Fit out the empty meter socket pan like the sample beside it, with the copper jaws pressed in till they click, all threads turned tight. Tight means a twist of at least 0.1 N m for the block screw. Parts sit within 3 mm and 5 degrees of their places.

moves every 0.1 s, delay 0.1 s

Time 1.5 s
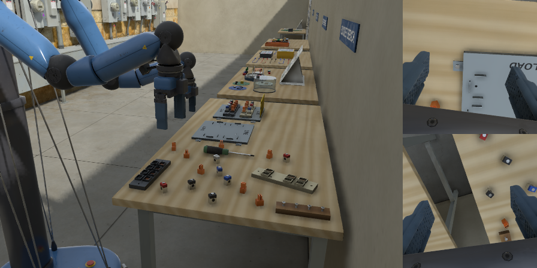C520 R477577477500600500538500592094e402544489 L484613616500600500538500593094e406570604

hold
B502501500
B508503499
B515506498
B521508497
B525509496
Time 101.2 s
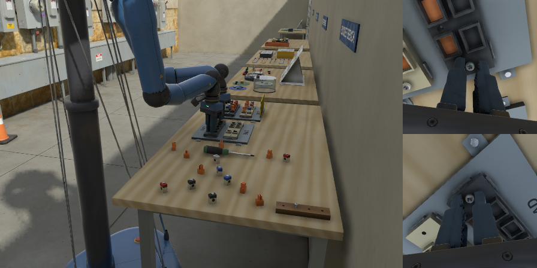C520 R510632614499600500423500564014e458575554 L522632660500600500422500563014e443570648

R500499499500447500500 L500499500500447500500
R500499500500446500500 L500500500500447500500
R500500500500446500500 L500500500500447500500
R500500500500447500500 L500500500500447499500
R500500500500447500500 L500500500500446499500
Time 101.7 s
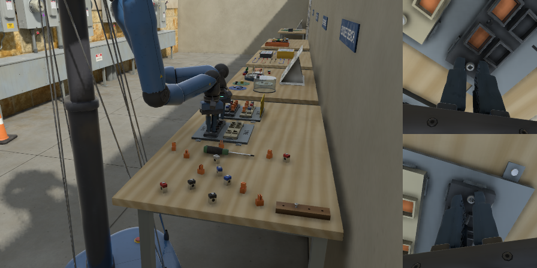C520 R510632614500600500405500469014e458575554 L522632660500600500405500468014e443570648

R500500500500447500500 L499500500500447500500
R499500500500447500500 L500499500500447500500
R500500500500451499500 L500500500500450500500
R500505500500469499500 L500505500500469500500
R500509500500489500500 L500509500500489500500
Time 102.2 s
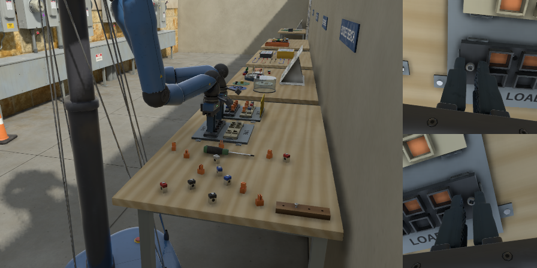C520 R510632614501600500469500405014e458575554 L522632660500600500471500404014e442571648

R500506500 L500506500
L500502500
R500501500
R500500500500500500486 L500500500500501500486
hold
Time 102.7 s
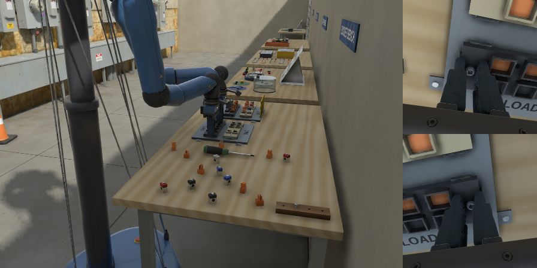C520 R510634614500600500473500404014e458575554 L522634660500600500475500403014e443570648

L499500500500500500500
hold
hold
hold
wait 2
R500499501500522500500 L500500500500522500500
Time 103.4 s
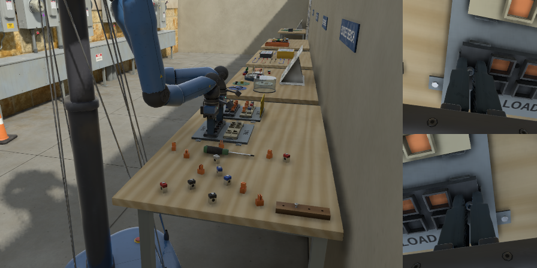C520 R510634614500600499473499404010e458575554 L522634660500600500474500403009e442570648

R500499501500545500500 L500500500500545500500
R500499502500553500500 L500500500500553500500
R500499502500554499500 L500500500500553500500
R500499502501554499500 L500500500500553500500
R501499502501554500500 L500500500500553500500
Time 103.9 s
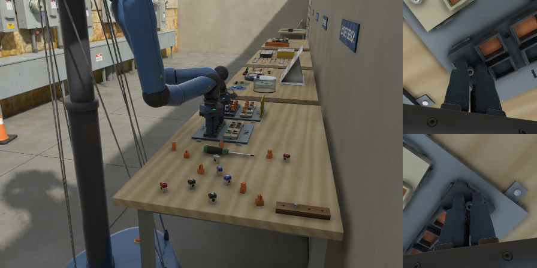C520 R509635614500600499411500455010e458575554 L522634660500600500411500454009e443570648

R501499503501554500500 L500500500500554500500
R501499503501554500500 L500500501500554500500
R502499503501554499500 L500500501500553500500
R502499503500554499500 L500500501500553500500
R502499503500554499500 L500500500500553500500
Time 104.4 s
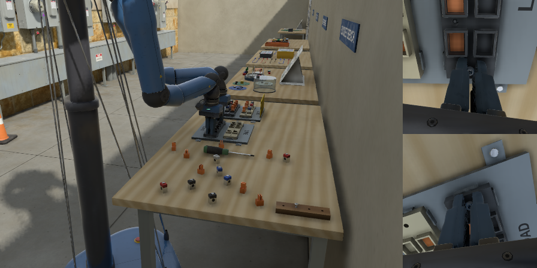C520 R509635614499600499414500552010e458575554 L522634660500600500414500551009e443570648

R503499502501554499500 L500500500500554500500
R503500502501554499500 L501500500500554500500
R503500502501554499500 L500500500500553501500
R503500502500554499500 L500500500500553501500
R503500501500554499500 L500500500500553500500
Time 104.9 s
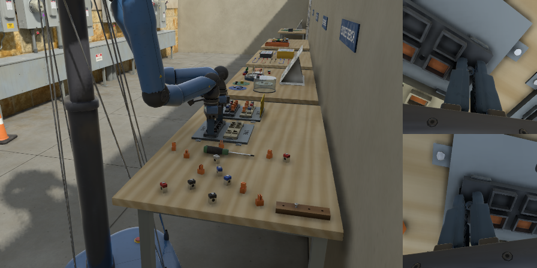C520 R509635614499600500498500600010e458575554 L522634660500600500498500600009e443570648

R503500501500555499500 L500500500500554500500
R503500501500554499500 L500500500500553500500
R503500501500554499500 L501500500500553500500
R503500500500555499500 L501500500500554500500
R503500500500558500500 L500500500500554500500
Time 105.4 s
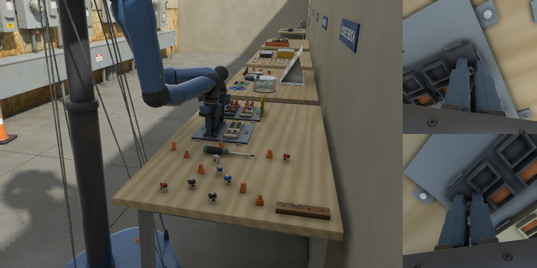C520 R509635614500600500583500556010e458575553 L522634660500600500584500555009e443570648

R503500500500552500500 L500500500500549500500
R503500499500535500500 L500501500500531500500
R502500499500512499500
hold
hold
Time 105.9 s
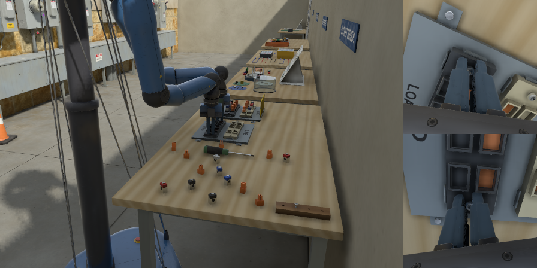C520 R509635615500600500600500499010e458575554 L522634660500600500600500500009e443570648

R502500499500501499510 L500501500500500500510
R502500499500501499505 L500501500500500500504
hold
R501500499500500500500
hold
hold
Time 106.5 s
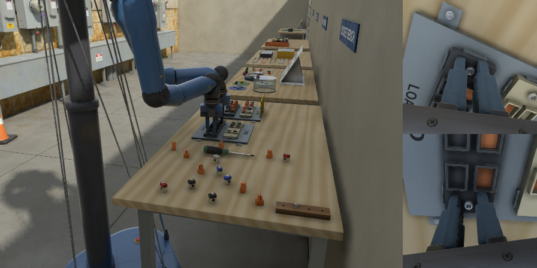C520 R510635614500600501600500499020e458575553 L522634660500600500600500499013e443570648

hold
hold
hold
hold
R500499500 L501499500
R500494500 L501495500
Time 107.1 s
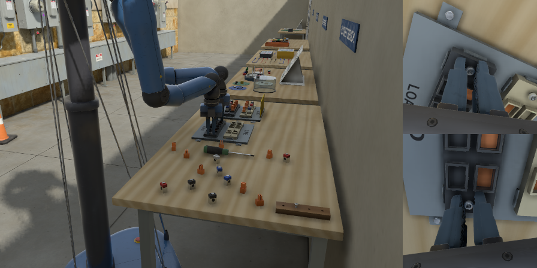C520 R510635614500600501600500499015e458575553 L522634660500600500600500499013e443570648

R500490500500496500500 L500490500500496500500
R500493500500477500500 L500492500500477500500
R500497500500458500500 L500497500500457500500
R500499500500449500500 L500500500500449500500
R500500500500447500500 L500500500500447500500
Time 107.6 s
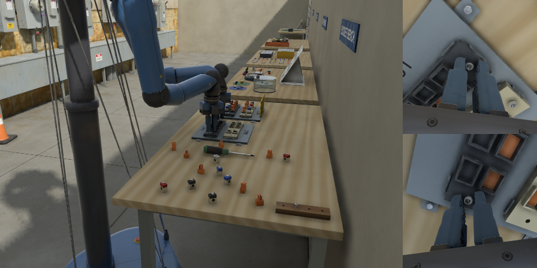C520 R510632614500600501591500541015e458575554 L522632660500600500591500542013e443570648

R500500500500447500500 L500500500500447500500
R500500500500447500500 L500500499500447500500
R500500500500446500500 L499500499500446500500
R500500500500447500500 L499500500500447500500
R499499500500447500500 L500499500500447500500
